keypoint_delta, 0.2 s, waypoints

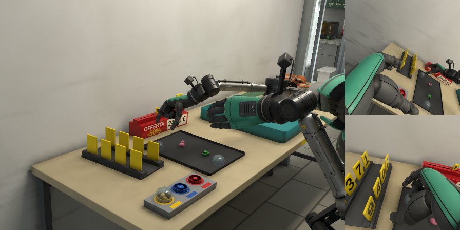R -1 489 1340, -39 86 -34, -71 -4 70, 44, tips 15 7 124, 15 87 125, 6 44 74, -10 40 66, -22 39 60. L 177 290 919, 7 43 90, 100 -5 -5, 96, tips 15 12 123, 21 -106 124, 4 -106 125, -13 -107 122, -28 -104 102. Base. Camera 1480, 2 32 95, 100 -5 0

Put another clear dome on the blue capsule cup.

R510529549487493492489495507t500500500i500500500m500500500r500500500l500499499 L500500500 B500500500
